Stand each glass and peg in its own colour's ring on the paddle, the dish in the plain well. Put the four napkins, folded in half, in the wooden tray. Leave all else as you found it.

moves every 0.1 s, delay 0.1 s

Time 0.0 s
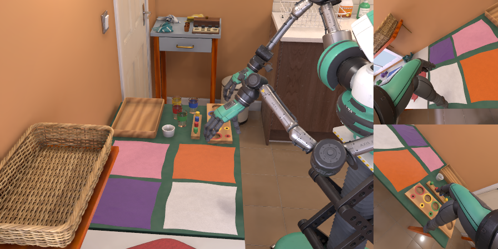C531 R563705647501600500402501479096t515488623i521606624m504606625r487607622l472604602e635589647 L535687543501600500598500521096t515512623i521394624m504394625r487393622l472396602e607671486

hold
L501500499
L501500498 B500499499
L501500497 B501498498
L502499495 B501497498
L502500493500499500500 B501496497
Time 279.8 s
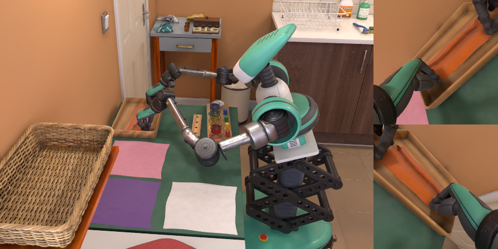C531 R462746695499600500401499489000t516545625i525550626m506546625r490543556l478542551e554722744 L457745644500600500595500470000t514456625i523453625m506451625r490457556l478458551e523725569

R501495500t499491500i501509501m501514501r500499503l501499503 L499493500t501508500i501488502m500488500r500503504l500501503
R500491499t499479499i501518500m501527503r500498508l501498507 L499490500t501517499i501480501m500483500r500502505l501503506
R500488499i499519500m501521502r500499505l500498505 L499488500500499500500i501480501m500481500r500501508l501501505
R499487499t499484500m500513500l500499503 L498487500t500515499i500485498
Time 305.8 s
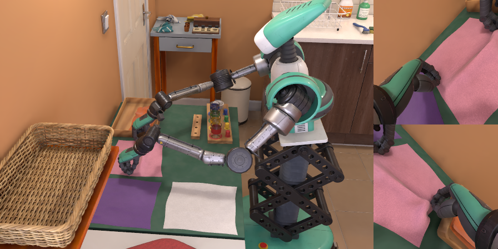C531 R454747619502600500401502489000t517549620i523557624m506549623r490543556l478542551e544697676 L448747566502600500596498471000t516453623i523445624m506449624r490457556l478458551e550713540

R500491499 L501492500
R500493500 L500493500
R500495500 L500495500
R500497500t498493504i500498501m500499502r500497510l501497509
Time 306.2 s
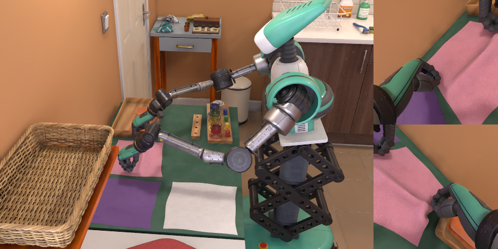C531 R454744619501600500401501490000t517549620i523557624m506549623r490543556l478542551e544696676 L448744566501600499596499471000t516452623i523445624m506449624r490457556l478458551e550712539

Rm500501502 Lt500493497i499502499m500503498r500499498l500499498
Rt498495504i500497501m500501502 Lt499500500i500499500m500500501r500499499l500499499
R500499500t498488502i500502500m500511501r500500502l500500502 L500499500t500503500i500497501m500497501r500499500l501500500
Rt498482501i500508500m500514501 Lt499516502i501487502m500486502r500500503l500501501
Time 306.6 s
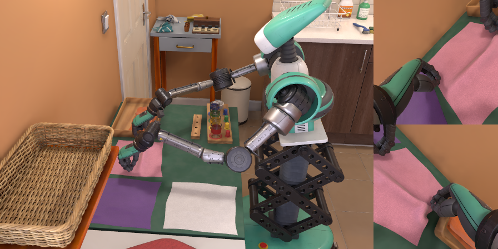C531 R454743619501600500401501490000t517546623i524557626m506549624r490540566l479539559e544696676 L448743566501600499596499471000t516453623i523444624m506448625r490457555l478457550e550712539

R500498500t498479500i500514499m500519501 Lt499531502i503475502m500473502r500502507l501503505
R500498499t499480500i500517500m500519500 L501499500t499539501i500472500m500466500l501502506
R500497499t500481500i500518500m500519500 L501498500i499480499l501502505
R499496499t500481500i500518500m500518500 L501498500t500515499r500500502
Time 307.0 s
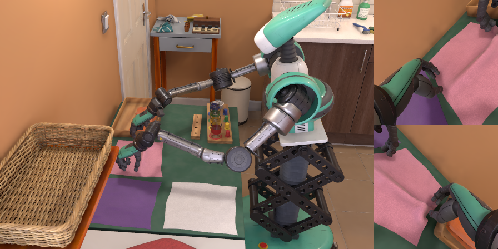C531 R454743619501600500401501490029t515525624i524570625m506569626r490540566l479539560e544696676 L448743566501600499596499471044t515481626i525420627m506423627r490458561l479460554e550712539

R499496498t500485500i500514500m500514500e497494500 L500498501r500500502l500500502
R499496498e497492501 L500498501r500500502l500500502
R499496498e497492500 Lr500500502
R498495497e498492498 L501500501l500500502
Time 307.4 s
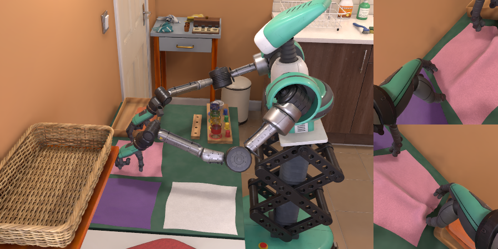C531 R453741618501600500401501490068t515505625i524589626m506588625r490540566l479539560e543694676 L448742567501600499596498471070t515496625i524411626m506411625r490459564l479461558e549712539

R498497496e498493496 L501502501r500501501
R497499496e498493495 L500503501r500501501
R497502497e498494496 L500503500
R498503499e499496497 L500502500
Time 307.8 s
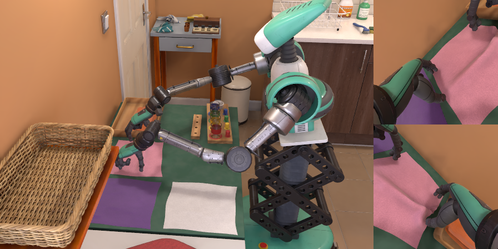C531 R452740617502600500401502490070t515504625i524589626m506589625r490540566l479539560e542690674 L448742567501600499596498471070t515496625i524411626m506410625r490459565l478461560e550712540

R499504499e500497499 L500502500
R500505499e500498499 L500502500
R500506500e499498500 L501503500
R500505500e499498501 L500502500
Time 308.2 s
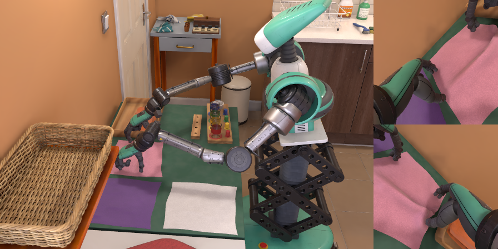C531 R452742616502600500401502490070t515504625i524589626m506589625r490540566l479539560e541689673 L448744567502600499596498471070t515496625i524411626m506410625r490460566l478461560e550712540

R500504500e499498501 L500502500
R500504500e500498500 L500502500
R500504500e500498500 L501502500
R501503500e500497500
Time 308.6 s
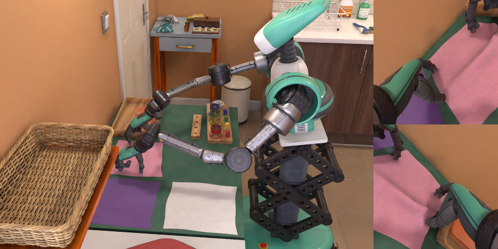C531 R452744616501600500401502490070t515504625i524589626m506589625r490540566l479539560e541688673 L448745567501600499596498471070t515496625i524411626m506410625r490460566l478461560e550713540

R501503501e500497501 L500501500
R500501501e499496501 L500501500
Re499498500
R500500500
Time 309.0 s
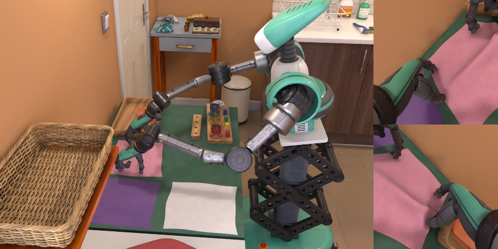C531 R452746617501600500401501490070t515504625i524589626m506589625r490540566l479539560e541687674 L448745567501600499596498471070t515496625i524411626m506410625r490460566l478461560e550712540

hold
hold
hold
R500501500 L500500500
R500502500 L500502500
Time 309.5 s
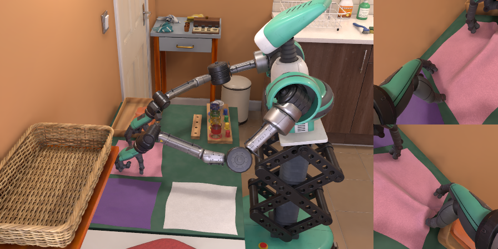C531 R452746617501600500401501490070t515504625i524589626m506589625r490540566l479539560e541687674 L448745567501600499596498471070t515496625i524411626m506410625r490460566l478461560e550713540

R501503500 L500503500
R501504500 L501503500
R500504500 L501503500
R500503500 L500503500
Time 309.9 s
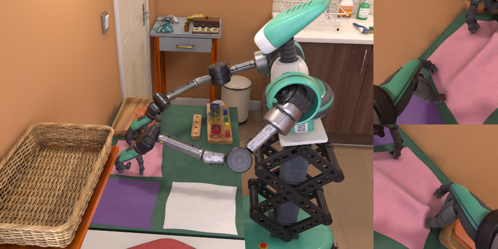C531 R452747617501600500401501490070t515504625i524589626m506589625r490540566l479539560e541687673 L448747567501600499596498471070t515496625i524411626m506410625r490460566l478461560e550713540

R500504500 L500505500
R500505500m500501500
hold
L500505500
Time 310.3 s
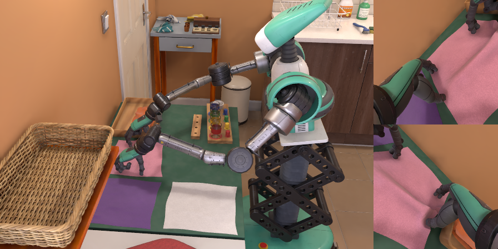C531 R452747616500600500401501490070t515504625i524589626m506589625r490540566l479539560e541688673 L448747567500600500596500471070t515496625i523411626m506410625r490460566l478461560e551713540

Lm501500501
Rm501501501
Lm501500501
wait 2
Rm500502501
L501505500500500499500
Ri500500499
L500506500500501499500
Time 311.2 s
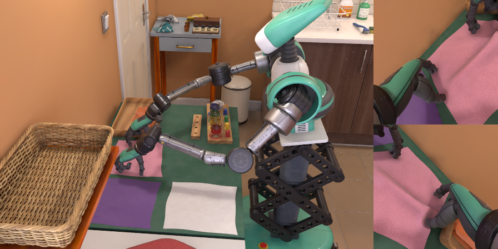C531 R452747616500600500401500490070t515504624i524589626m506589625r490540566l479539560e541688673 L448747567499600500596500472070t515496625i523411626m506410625r490460566l478461560e551713540

Rt500501500
R500504500500500500500i500500501
Ri500500501m501502502 L501505500500500499500t499499500
R500505500
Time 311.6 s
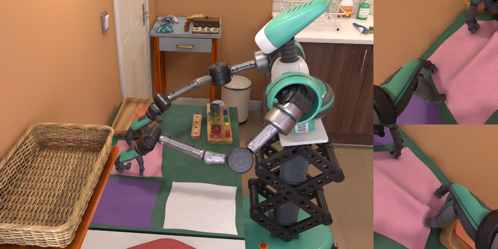C531 R452747616500600500401500490070t515504624i524590625m506589625r490540566l479539560e541688673 L448747567499600500596500471070t516496624i523411626m506411625r490460566l478461560e551713540

hold
Rm501503501
hold
Rt500504500i500497500m500496500 Lt499496500i500504500m500505500
Rt500505500i500496500 Lt500495500
R500505500i500496500m500495500 L500506501i500504500
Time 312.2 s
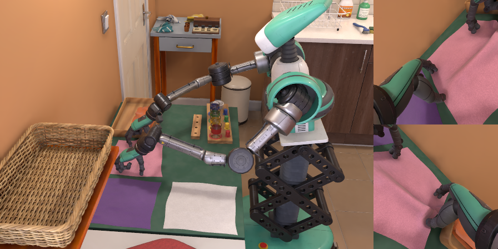C531 R452747616499600500401499490069t515504624i524589626m506589626r490540566l479539560e541688674 L448747567499600500596501471069t515495624i523412626m506410625r490460566l478461560e551714540

Ri500496500 Li500504500
Rt500505500i500496500m500499500 Lt500495500i500504500
Rt500505500i500496500 L500505500i500504500m500505500
Ri500495500 Lt500499500i500505500m501500500
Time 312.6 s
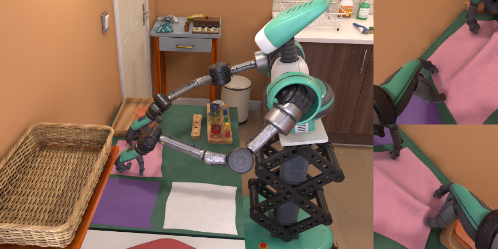C531 R452747616499600500401499490065t515506624i524583626m506589626r490540566l479539560e541688674 L448747567499600500596501471065t515495624i523418626m506411625r490460566l478461560e551714540

Rt500506500m501500500 Li500505500
Ri500495500 Li500505500
hold
Rt501506500 Li500505500
Ri500495500
Li500505500
Rt500506500 L501506500500500500500t500498500i500501499m500501500
Ri499500500 Lt500493500i500503499m500503500l501500499
Lt501489500i500505499m499505500r500500497l501500497
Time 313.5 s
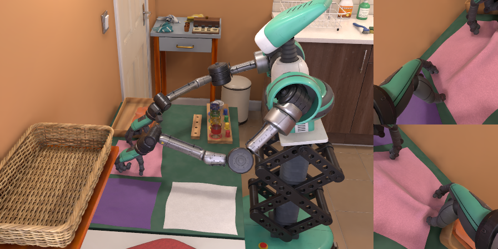C531 R452747616500600500401500490061t515509624i524581626m506589625r490540566l479539560e541688674 L448747567499600500596501471064t515495624i524420626m507411625r490460566l478461560e551714540

Rt500505500 Lt501487500i500505500m499506500
Rt501505500i500500499 L499505500t501487500i500505500m500506500r500500497
Lt501487500m500506500r500500497l501500498
Rt501502500m500499500 Lt501487499i500503499m500506499l501499498
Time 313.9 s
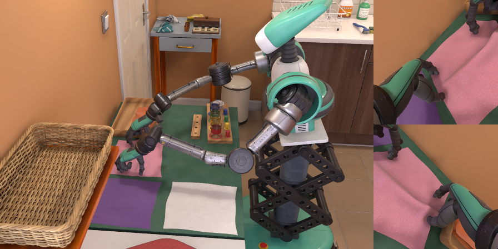C531 R452747616500600500401500490061t514510624i524583626m506590625r490540566l479539560e541688674 L448747567499600500596501471055t514491624i524426625m506415625r490460563l479461557e551714540

Rt501506500i500498500m500496500r500500499l500500499 Lt501487499i500503500m500505499r500500497l500500498
Rt501511500i500496501m500494500r500500497l500500497 Lt501487499i500503500m500504499r500500497l500500498
Rt501512499i500495500l501500497 Lt501487499i500504500m500503500l500500498
Rt501512499m500493500r500500497 L498505500t501487499m500503500r500499497l500499498
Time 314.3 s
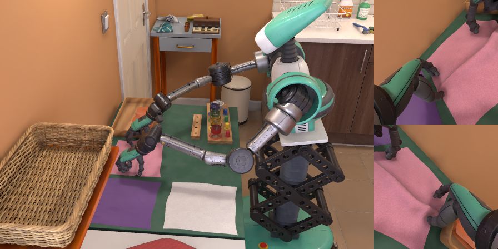C531 R452747616500600500401500489059t514511624i524580625m506589625r490540565l479539559e541688673 L448747567500600500596500471046t514487624i524430625m506421624r490460559l479460554e551714540

Rt501512499i500495500m500494500r500500497l501501497 Lt501488499i500503500m500503500l500499498
Rt501510499i500496500m500493500 Lt501488499i500503500m500503500
Ri500496500m500493499r500500497l500500498 Lt501488499i500503500m500503500r500499499l500499499
Rt500507499i500495499m500493499r500500497l500500498 Lt501487499i500503500m500503500
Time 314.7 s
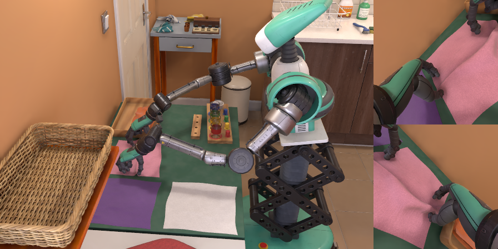C531 R452747616500600500401500489044t515522624i524576625m506584625r490540561l479540555e541688673 L448747567500600500596500471039t514484624i524434625m506425624r490459557l478459552e551714540

Rt500505499i500494499m500493499l500500498 Lr499498499
Rt500505499i499493499m500495500r500501498l500501498 Lt501487498i500503500m500503500
Lt501487498m500503500
Rt500503500i499493500m500498500r499501499l500501499 Lt501487498i499503499m500503500
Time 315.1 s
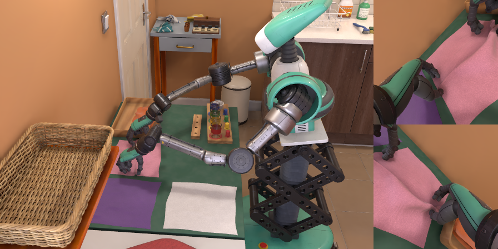C531 R452748616499600500401499490032t516529623i524575625m506576624r491540558l479540553e541688673 L448747567500600500596500471033t514481624i524437625m506428624r490457556l478459551e551714540

R500504501500500499500t500503500i500492500m500498500r499501499l500501499 Li499503499
Ri500492499m500498500 Lt501489499m500502500
Rt500503500i500492499m500497500r500501499l500501499 Li500502500
Rt500503500i499492499m500497500r500501499 Lt501490498i500502500m500502499
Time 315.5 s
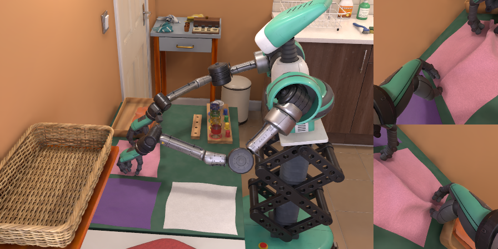C531 R452747616499600500401499490026t516532622i524572626m506574624r490541557l478541551e541688674 L448747567500600500596500471025t514476624i523441624m506431624r490457556l478459551e551714540

Ri499492499r500502499 Lt501489498i500502500m500502500
Rt500503500i499492499m500497500 Li500502500m500502500
Ri499491499 Lm500502500
Rt500503500m500498500 Lt501491498i500502500m500502500
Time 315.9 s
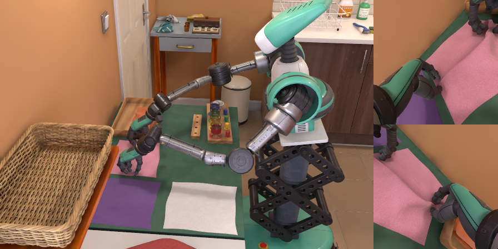C531 R452747616499600500401499489019t516536622i524569625m506570624r490543556l478542551e541688674 L448747567500600500596500471018t514472623i523443624m506434624r490457556l478459551e551714539

Rt500503499i499492498m500498499 Lm500502500
Rt500503499i500492498m500497499 Li500502500
Ri500492499 Lt501492499m500502500
hold
R501504500i499494499 Li500502500m500502500
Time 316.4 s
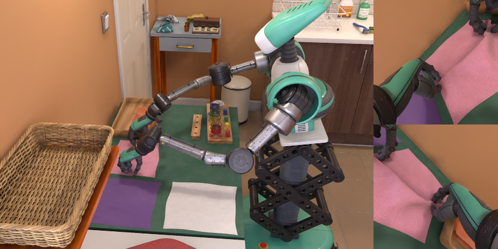C531 R451747616499600500401499490011t516539622i524565625m506566623r490543556l478542551e541688674 L448747567499600500596501471012t515469623i523445624m506436624r490457556l478459551e551714539

Rt500501500i499494498m500499500 Lt501492499i500502500m500502500
Rt500502500 Li500502500
Ri499495499 Lt501492498i500502500m500502500
Lt501491498i500503500m500502500
Ri500495500m500499501
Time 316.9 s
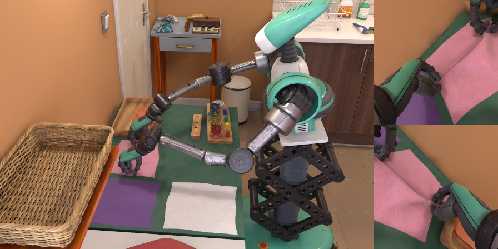C531 R452748616499600500401499490008t516541622i523563625m506565623r490543556l478542551e541688674 L448747567499600500596501471008t515467624i523448624m506439624r490457556l478459551e551714539

Rt500501500i500495499 Lt501492498m500502499
Rm500498500 Lt501492498i500502499m500502499
Rt500502500i499494499
Ri499494499m500498500
Lm500501500
Rt500502500m500498500
Ri499494498
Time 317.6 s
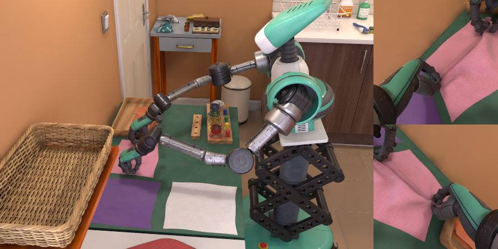C531 R451747616499600500401499490003t516543622i523561625m506562624r490543556l478542551e541688674 L448747567499600500596501471001t515463623i523450624m506443623r490457556l478459551e551714539

Rt500502499i499493498m500498499 Li499502500
Rt500502499
Lt501493498
Rt500504498i499493498m500498499 Lt502490497i499504499m500502500
Rt500507498i499492498m500496499 L499504500500500499500t502487496i499505498m500504499
Rt500507497 Lt502486496i499506498
R501505501i499492497 Lt502486495m500503499
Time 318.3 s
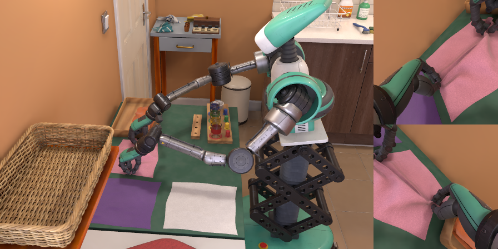C531 R452747616499600500401499490000t516545621i523559625m506560623r490543556l478542551e541688674 L448747567500600500596500471000t515462623i523451624m506445623r490457556l478459551e551714540

Rt500508497i499491497m499496499
Lt502486495i498507498m500502500
R501505500
Li498507497
Rm500496498 Lt503485495i499507497m500502499
